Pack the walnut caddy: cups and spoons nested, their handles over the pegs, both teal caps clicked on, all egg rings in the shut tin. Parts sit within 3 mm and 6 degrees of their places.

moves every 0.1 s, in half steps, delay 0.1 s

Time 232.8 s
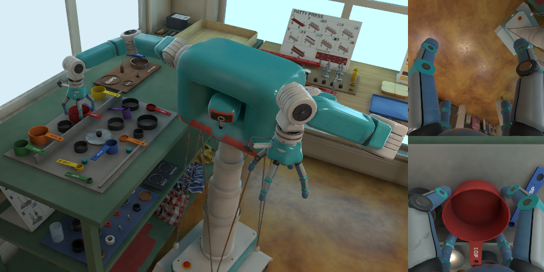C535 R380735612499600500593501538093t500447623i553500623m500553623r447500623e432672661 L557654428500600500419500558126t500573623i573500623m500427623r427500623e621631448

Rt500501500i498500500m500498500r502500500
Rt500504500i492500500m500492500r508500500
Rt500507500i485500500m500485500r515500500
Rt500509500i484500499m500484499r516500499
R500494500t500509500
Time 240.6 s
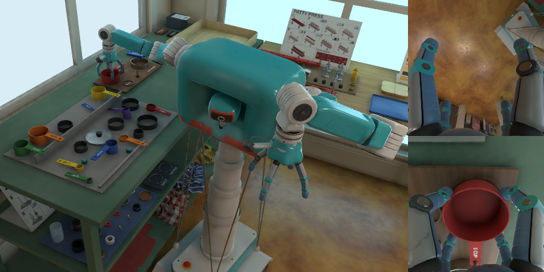C535 R396733701500600500462500592089t500449623i551500623m500551623r449500623e462689674 L557654429500600500419500558126t500573623i573500623m500427623r427500623e621631448

Ri485497499m501486499r514497499
Rt500504500i492499500m500493500r507499500
Rt500499500i500500501m500500501r500500501
Rt500498500i502500500m500501500r499500500
Rt500497500i503500500m500502500r497500500
Rt500496500i503500500m500503500r497500500
Rt500496500i504500500m500504500r496500500
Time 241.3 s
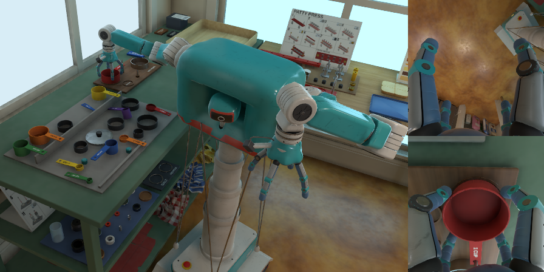C535 R396733701500600501462499592093t500446623i554500624m500553623r447500623e462689674 L557654429500600500419500558126t500573623i573500623m500427623r427500623e621631448

Ri502500500
hold
Ri501500500
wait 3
R502478499t500505500i497500500m500496500r504500500
R500456494t500506500
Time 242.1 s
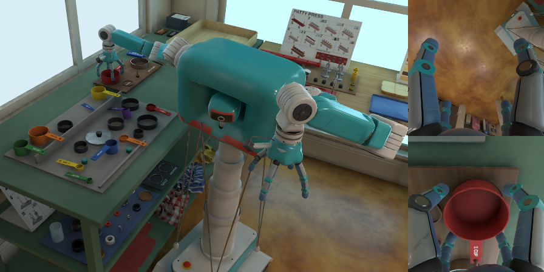C535 R396733700500600501462499592101t500443623i557500624m500557623r443500623e462689674 L557654429500600500419500558126t500573623i573500623m500427623r427500623e621631448

R490450470500494500500m500496500r504500500e496482508
R481458447500484500500i497500500m500496500r504500500e497476509
R485474452499464498500i496500500e499472511
R489488466497448499500t500501500e498480507
R488494464498440501500i495500500m500494500r506500500
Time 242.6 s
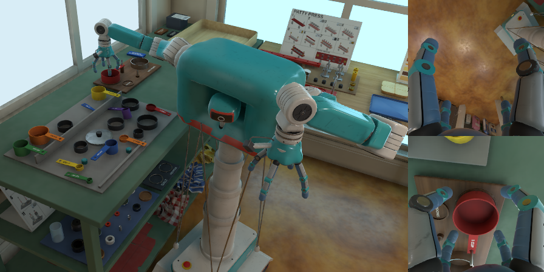C535 R393723692500600501449499586090t500448623i553500624m500552623r449500623e462683676 L557654428500600500419500558126t500573623i573500623m500427623r427500623e621631448

R485498454500436500500i499500500m500499500r501500500
R480498445500436500500t500502500i496500500m500495500r505500500
R478498440500438500500t500501500i501500500m500502500r498500500
R480498437499438498500
R480498437499438498500
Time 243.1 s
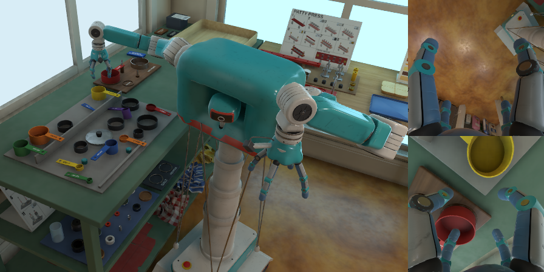C535 R388723679500600501410500543084t500450623i549500624m500548623r453500623e459682676 L557654429500600500419500558126t500573623i573500623m500427623r427500623e621631448

R477498436500438500500
R477498436498440501500
R480498437498440501500
R480498437500438500500
R479496435500436500500
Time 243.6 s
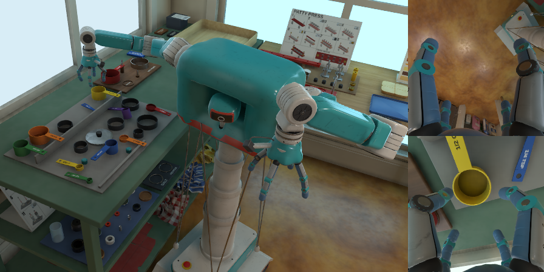C535 R382723661501600500401501485087t500450623i550500624m500550623r450500623e452680673 L557654429500600500419500558126t500573623i573500623m500427623r427500623e621631448

R477496436500436500500
R478498438500438500500
R480498437499438498500
R480498437499438498500
R478498438498438501500
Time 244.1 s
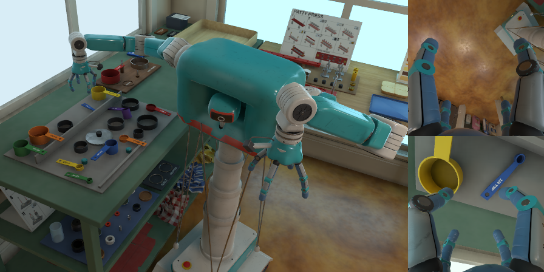C535 R376723643501600501427502431087t500450623i550500624m500550623r450500623e443678669 L557654429500600500419500558126t500573623i573500623m500427623r427500623e621631448

R480498437498440501500
R480498437500440500500
R478496438500438500500
R477496436498436501500
R480498437498438501500
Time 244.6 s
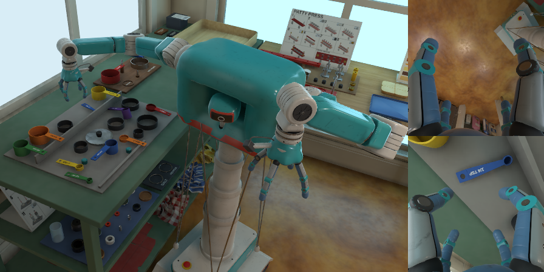C535 R370723625501600502478502402087t500450623i550500624m500550623r450500623e432674661 L557654429500600500419500558126t500573623i573500623m500427623r427500623e621631448

R480498437500438500500
R480498437500438500500
R478498438498438501500
R478498438497438499500
R478496438500438500500
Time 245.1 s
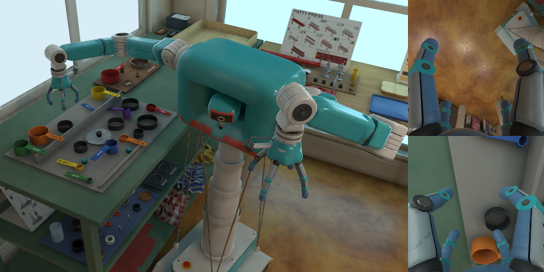C535 R364723608500600501537501407087t500450623i550500624m500550623r450500623e422672651 L557654428500600500419500558126t500573623i573500623m500427623r427500623e621631448

R480496437500438500500
R480498437498438501500
R480498437498438501500
R480498437498438501500
R478498438500438500500
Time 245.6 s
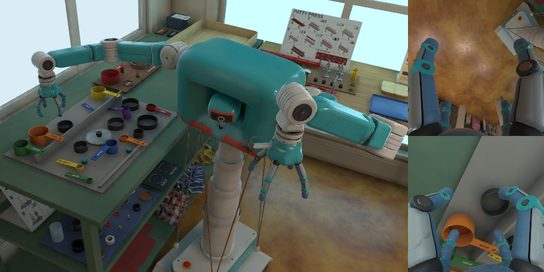C535 R358723590500600501583500444087t500450623i550500624m500550623r450500623e414673636 L557654428500600500419500558126t500573623i573500623m500427623r427500623e621631448

R478498438500438500500
R480496437498438501500
R481496441498440501500
R485498454500454500500
R490498468500468500500
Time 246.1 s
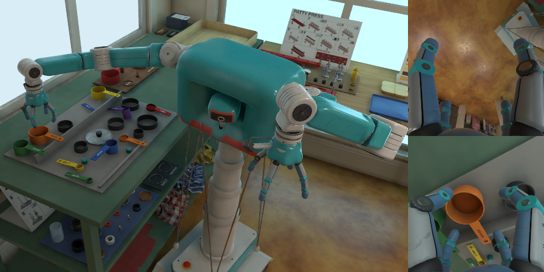C535 R353723573500600501600500499087t500450623i550500624m500550623r450500623e408675619 L557654428500600500419500558126t500573623i573500623m500427623r427500623e621631448

R495498485498482501500
R499496496
hold
hold
R503516501
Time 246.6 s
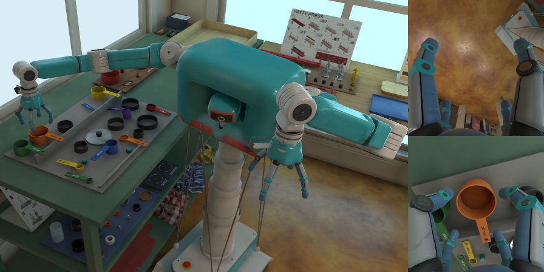C535 R351723568501600501599499515087t500450623i550500624m500550623r450500623e407675613 L557654428500600500419500558126t500573623i573500623m500427623r427500623e621631448

R504534501499502503500
R504540501
R503534501
R503528501
R501522502
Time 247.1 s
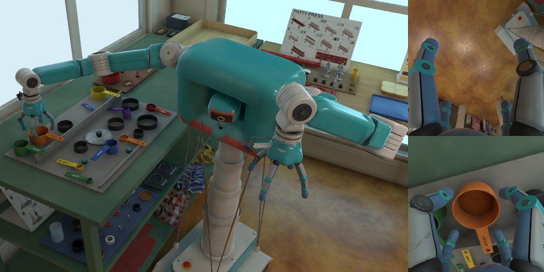C535 R352731568499600500599501514087t500450623i550500624m500550623r450500623e408678614 L557654428500600500419500558126t500573623i573500623m500427623r427500623e621631448

R501512502
hold
hold
hold
hold
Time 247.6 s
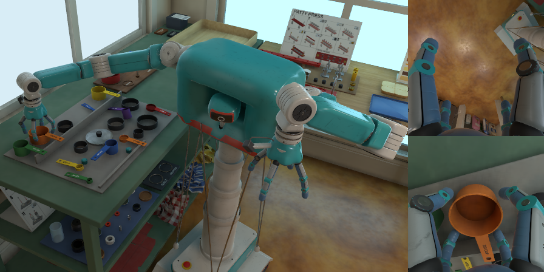C535 R352734568499600500599501514087t500450623i550500624m500550623r450500623e408680614 L557654428500600500419500558126t500573623i573500623m500427623r427500623e621631448

Rt500504500i497500500m500496500r504500500
Rt500505500i496500500m500495500r505500500
hold
Rt500503500i496500500m500495500r505500500
Rt500504500i496500500m500495500r505500500
Rt500504500i496500500m500495500r505500500
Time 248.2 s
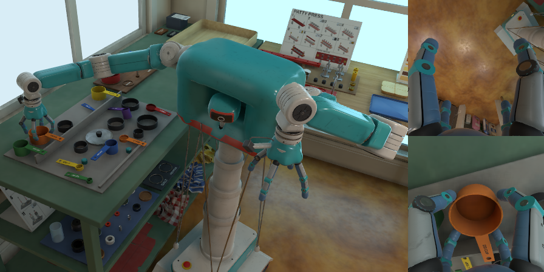C535 R352734568499600500599501514077t500455623i546500624m500545623r455500623e408680614 L557654428500600500419500558126t500573623i573500623m500427623r427500623e621631448

Rt500499500i495500500m500500499r500500499
Rt500502500i497500500m500497500r503500500
Rt500506499i492500499m500491499r509500499
Rt500510498i488500498m500486498r515500498
R501494502t500511498i486500497m500485497r516500497
R501476502m500485498
R504454505
R509434522r514500498
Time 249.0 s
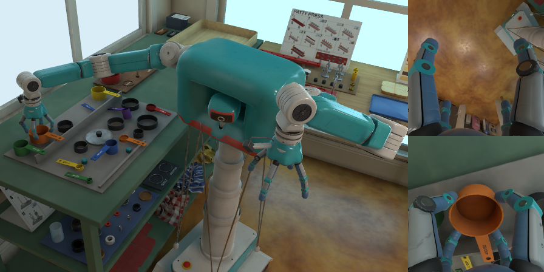C535 R352732568499600500599501514072t500457623i543500623m500543623r457500623e408679614 L557654428500600500419500558126t500573623i573500623m500427623r427500623e621631448

R513426542500504500500
R515444546500520500500
R515470539499540498500
R512488532499552498500
R510492530500560500500
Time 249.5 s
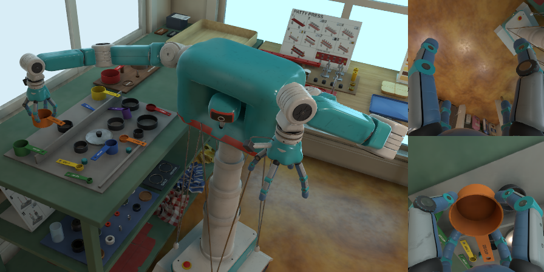C535 R355718577499600500600501498072t500457623i543500623m500543623r457500623e409672625 L557654429500600500419500558126t500573623i573500623m500427623r427500623e621631448

R513494540500562500500
R518496549499560498500
R520498556499560498500
R522498560500562500500
R522496560500562500500
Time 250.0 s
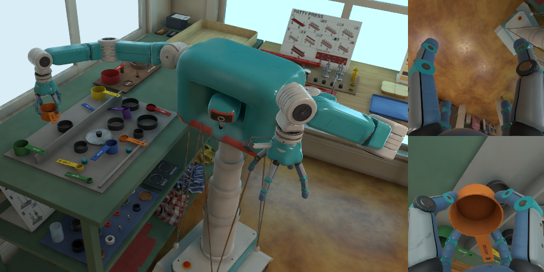C535 R358718589500600500583500444072t500457623i543500623m500543623r457500623e413671636 L557654428500600500419500558126t500573623i573500623m500427623r427500623e621631448

R522496560499562498500
R520498561501560497500
R519498559501560497500
R522498560500562500500
R522498560500562500500
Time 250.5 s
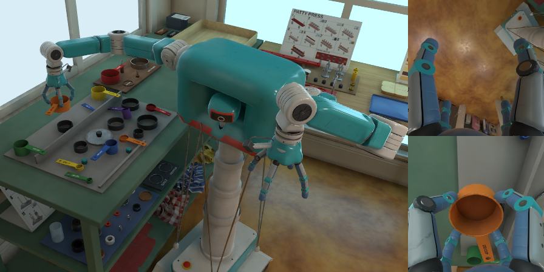C535 R364718605500600500538500408072t500457623i543500623m500543623r457500623e421668650 L557654428500600500419500558126t500573623i573500623m500427623r427500623e621631448

R522498560500560500500
R522498560499560498500
R522498560499562498500
R520498561502562499500
R520498561502562499500
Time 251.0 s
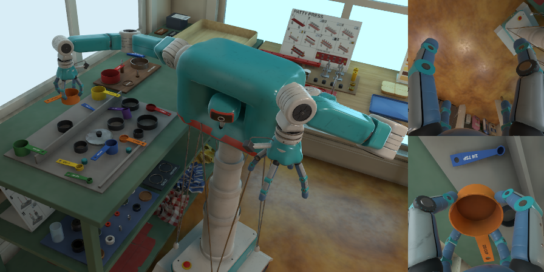C535 R370718621500600499481499402072t500457623i543500623m500543623r457500623e431671660 L557654428500600500419500558126t500573623i573500623m500427623r427500623e621631448

R521498558499560498500
R521498558499560498500
R520498561500560500500
R520498561500562500500e536492528
R522498560502562499500e536484528
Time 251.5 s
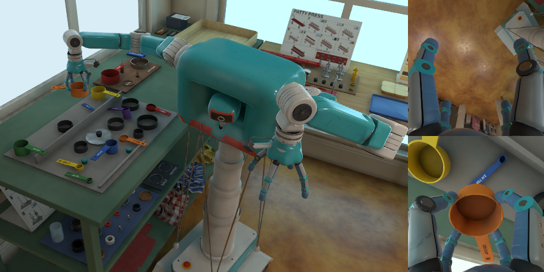C535 R375718638500600499430499428072t500457623i543500623m500543623r457500623e440674668 L557654429500600500419500558126t500573623i573500623m500427623r427500623e621631448

R521496558502560499500
R519498559500560500500
R520500561499562498500
R521498558500560500500m499485498
R521498558500560500500m499485498
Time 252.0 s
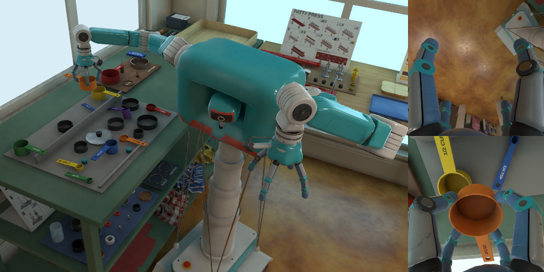C535 R380718655500600499402500480072t500457623i543500623m500543623r457500623e449674674 L557654429500600500419500558126t500573623i573500623m500427623r427500623e621631448

R521498558500560500500m499486498
R519498559500560500500m499486498
R519498559500560500500m499486498
R522498560500560500500m499485498
R522496560500560500500m499485498
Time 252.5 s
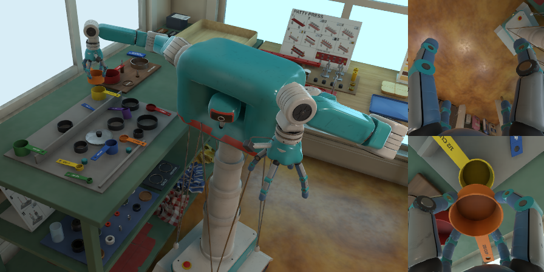C535 R386718671499600499407500537072t500457623i543500623m500543623r457500623e457677677 L557654429500600500419500558126t500573623i573500623m500427623r427500623e621631448

R520498561500562500500m499486498
R519498559500562500500m498486498
R519498559500560500500m498485498
R519498559500560500500m498485498
R521498558499560498500m498485498
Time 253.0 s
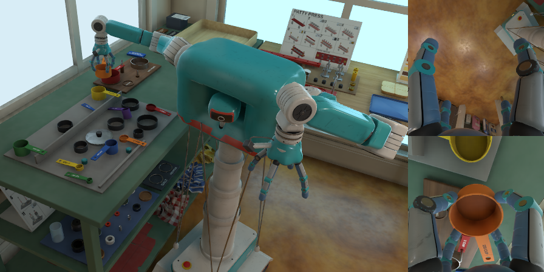C535 R391718687499600499442500582072t500457623i543500623m500543623r457500623e462678678 L557654429500600500419500558126t500573623i573500623m500427623r427500623e621631448

R520498555499556498500m498486498
R515498546500544500500m498486498
R510498532502530499500m498485498
R505496515502516499500m498485498
Rm498485498
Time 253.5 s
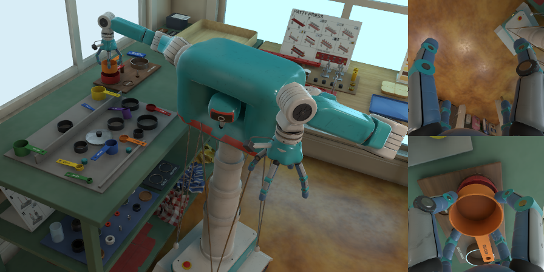C535 R396718700499600499485501599072t500457623i543500623m500543623r457500623e463678679 L557654429500600500419500558126t500573623i573500623m500427623r427500623e621631448

Ri487500499m498485498
Rm498486498
R500500500m498485498
R500508500i487500498m498485498
R499516498502498499500m498485498
R499520498m498485498
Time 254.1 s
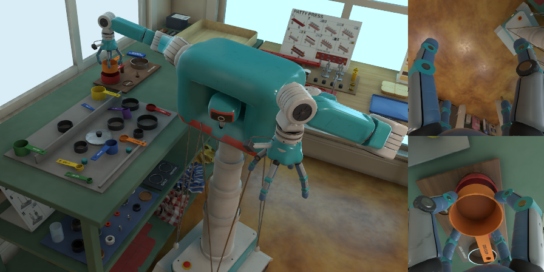C535 R396719701500600500487500599072t500457623i543500623m500543623r457500623e463678679 L557654429500600500419500558126t500573623i573500623m500427623r427500623e621631448

R500518500m498485498
R500516500m498485498
R500514500m498485498
R500508500m498485497
Rm498485497
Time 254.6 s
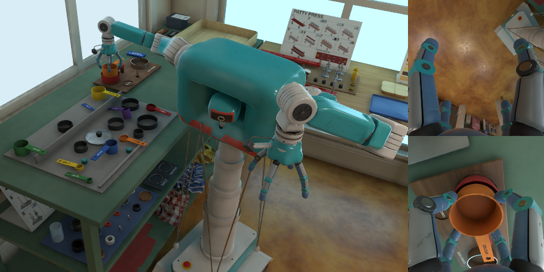C535 R396724700500600501486499599072t500457623i543500623m500543623r457500623e464680678 L557654429500600500419500558126t500573623i573500623m500427623r427500623e621631448

Rm498485497
Rm498486498
Rm498486498
R500490500m498486498
R500484500m498486498
R500486500m498486498
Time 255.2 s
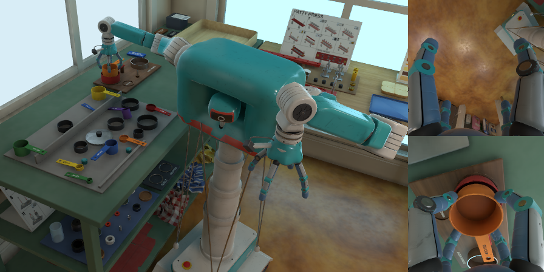C535 R395723700500600501486499599072t500457623i543500623m500543623r457500623e464680678 L557654429500600500419500558126t500573623i573500623m500427623r427500623e621631448

Rm498486498
Rm498486498
Rm498486498
R501500502m498486498
R501506502m498486498r515500498
R501512502m498485498
R501510502m498485498
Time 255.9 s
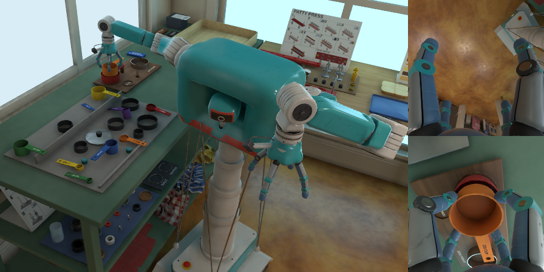C535 R396723701500600501486499599072t500457623i543500623m500543623r457500623e464680678 L557654429500600500419500558126t500573623i573500623m500427623r427500623e621631448

Rm498485497
Rm498485497
Rm498485497
Rm498486497
R500508500m497486497
R500518500m497486498
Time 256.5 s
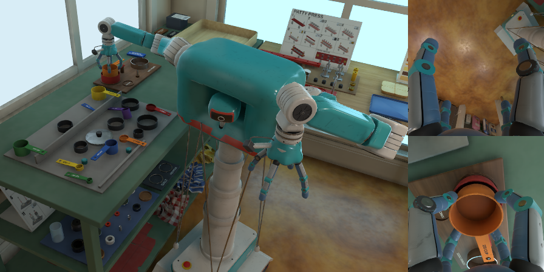C535 R396725701500600501486499599072t500457623i543500623m500543623r457500623e464681678 L557654429500600500419500558126t500573623i573500623m500427623r427500623e621631448

R500522500m497486498
R500520500m497486498r515500497
R500512500500502500500m497485498
Rm497485498e501496502
Rm497485498
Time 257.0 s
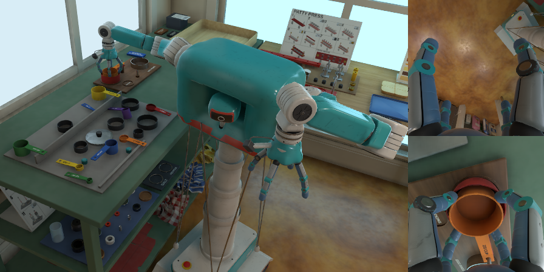C535 R395730701500600501487499599072t500457623i543500623m500543623r458500623e464683677 L557654429500600500419500558126t500573623i573500623m500427623r427500623e621631448

Rm497485498
Rt500507499i490500499m498489498r511500498
Rt500502500i497500500m499496500r504500500
Rt500499500i501500500m500501500r499500500
Rt500498500i502500500m500502500r498500500
Rt500497500i503500500m500503500r497500500
Rt500496500i504500500m500504500r496500500
Ri505500500m500504500r495500500
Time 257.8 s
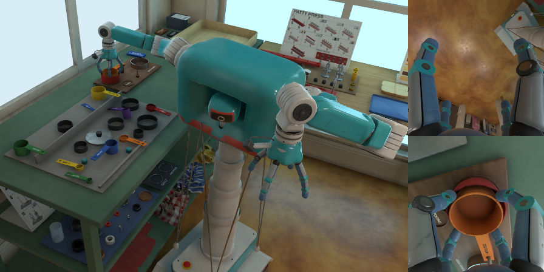C535 R395730701500600501487499599078t500454623i546500623m500545623r455500623e464682677 L557654429500600500419500558126t500573623i573500623m500427623r427500623e621631448

Ri503500500
Ri501500500r498500500
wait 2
R501482502t500502500i498500500m500497500r502500500
R499466496500498500500t500506500i492500500m500492500r508500500
R497464472500496500500t500501500i499500500m500498500r502500500
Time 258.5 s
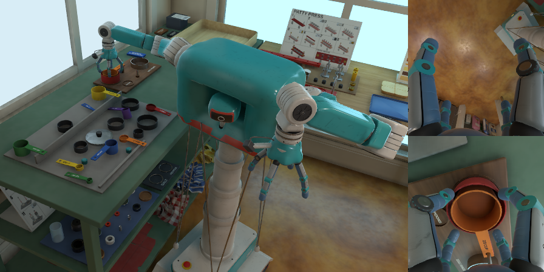C535 R395729701500600501487499599084t500452623i549500623m500548623r451500623e464682677 L557654429500600500419500558126t500573623i573500623m500427623r427500623e621631448

R493472446500494500500t500505500i493500500m500493500r508500500
R491484425499490498500t500499500i501500500m500501500r499500500
R488494411499486498500
R490498409500486500500i502500500m500503500
R490498409500486500500
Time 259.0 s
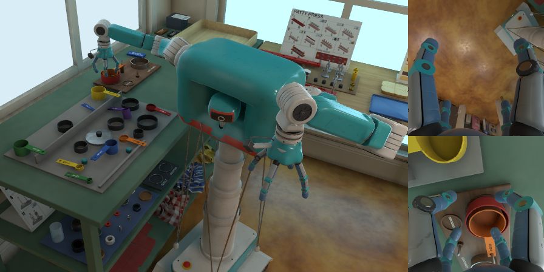C535 R393723685500600501479499598075t500455623i545500623m500544623r456500623e464683677 L557654429500600500419500558126t500573623i573500623m500427623r427500623e621631448

R488498411499488498500e484494497
R488498418497488499500e484484501
R492498437498490501500e484494497
R495498458500494500500
R497498478
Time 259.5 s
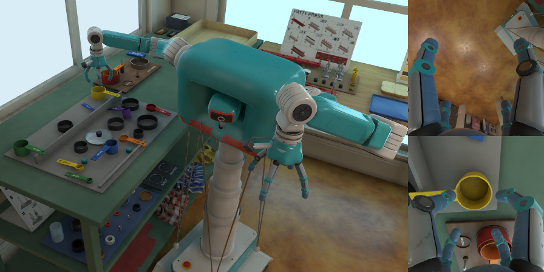C535 R391723663500600501468499595078t500454623i546500623m500545623r455500623e460683676 L557654428500600500419500558126t500573623i573500623m500427623r427500623e621631448

hold
hold
hold
R498516501498496501500
R498534501498494501500
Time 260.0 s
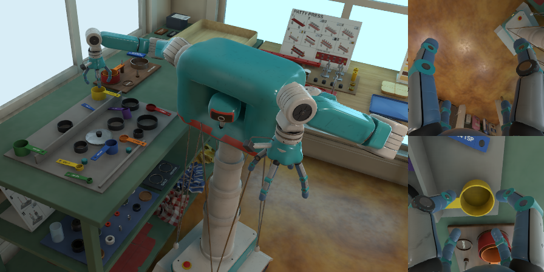C535 R390723660501600501467499594078t500454623i546500623m500545623r455500623e459683675 L557654429500600500419500558126t500573623i573500623m500427623r427500623e621631448

R498538501500494500500
R500534500500496500500
R500528500
R501522502
R501512502
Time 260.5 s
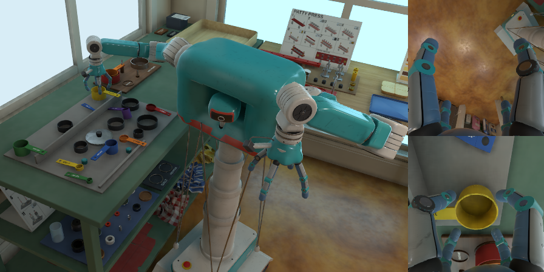C535 R390732660501600501463500593078t500454623i546500623m500545623r455500623e460687674 L557654429500600500419500558126t500573623i573500623m500427623r427500623e621631448

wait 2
R500498500
Rt500504500i496500500m500496500r504500500
Rt500505500i495500500m500495500r505500500
Rt500505500m500495500r505500500
Rt500505500i495500500m500495500r505500500
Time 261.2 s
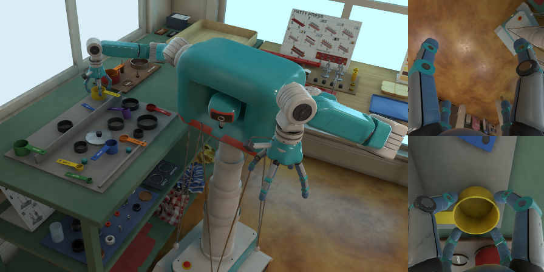C535 R390734660500600501463500593071t500458623i542500623m500542623r458500623e460688674 L557654429500600500419500558126t500573623i573500623m500427623r427500623e621631448

Rt500505500i495500500m500495500r505500500
Rt500505500i495500500m500495500r505500500
Rt500501500i498500500m500499500r501500500
Rt500504499i493500498m500494499r506500499
Rt500508498i488500497m500488497r512500497
Rt500510498i485500497m500485497r515500497
R502494499i486500497
R502480499
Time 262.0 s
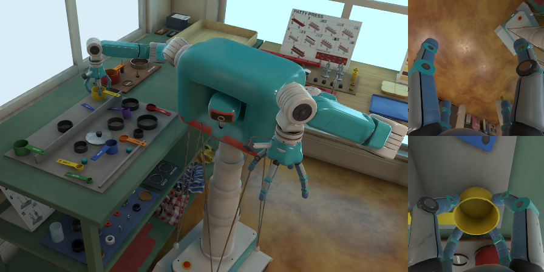C535 R390734660500600501463500593063t500462623i538500623m500538623r462500623e460688673 L557654429500600500419500558126t500573623i573500623m500427623r427500623e621631448

R501460504r513500497
R501438516
R505426528500496500500
R507442534500480500500
R505464534500462500500
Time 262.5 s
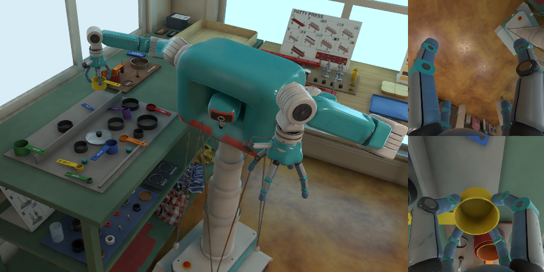C535 R390721664500600501460499592062t500462623i538500623m500538623r463500623e460682676 L557654429500600500419500558126t500573623i573500623m500427623r427500623e621631448

R505480534500450500500
R505488534500446500500
R506490538500444500500
R506494544500442500500
R507496548500442500500
